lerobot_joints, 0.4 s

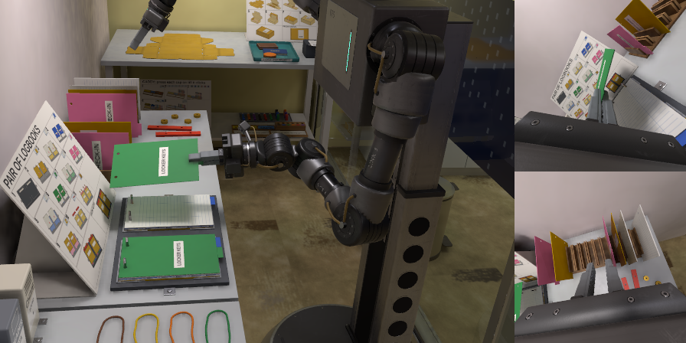R joints 125 50 -124 109 -62 -11 -28, 614 -389 1172, 56 -7 -82, -12 -99 0, 20. L joints 8 6 -69 115 69 -24 -88, 486 36 998, 99 -11 -10, -13 -31 -94, 1. Torso joints 826. Base. Camera 613 1293 1616, -20 -87 -46, -98 20 5
{"right_j1.pos": 125.4, "right_j2.pos": 50.3, "right_j3.pos": -123.5, "right_j4.pos": 108.6, "right_j5.pos": -61.7, "right_j6.pos": -11.5, "right_j7.pos": -28.5, "right_grip.pos": 18, "left_j1.pos": 8.1, "left_j2.pos": 6.3, "left_j3.pos": -69.2, "left_j4.pos": 115.3, "left_j5.pos": 68.9, "left_j6.pos": -23.7, "left_j7.pos": -88.2, "left_grip.pos": 1, "t1.pos": 826.0, "forward.pos": 0.0, "left.pos": 0.0, "turn_left.pos": 0.0}

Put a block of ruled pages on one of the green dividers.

{"right_j1.pos": 122.3, "right_j2.pos": 60.1, "right_j3.pos": -122.1, "right_j4.pos": 100.4, "right_j5.pos": -58.0, "right_j6.pos": -9.3, "right_j7.pos": -47.5, "right_grip.pos": 18, "left_j1.pos": 2.4, "left_j2.pos": 9.8, "left_j3.pos": -68.7, "left_j4.pos": 109.8, "left_j5.pos": 67.6, "left_j6.pos": -15.2, "left_j7.pos": -96.4, "left_grip.pos": 0, "t1.pos": 826.2, "forward.pos": 0.0, "left.pos": 0.1, "turn_left.pos": 0.0}
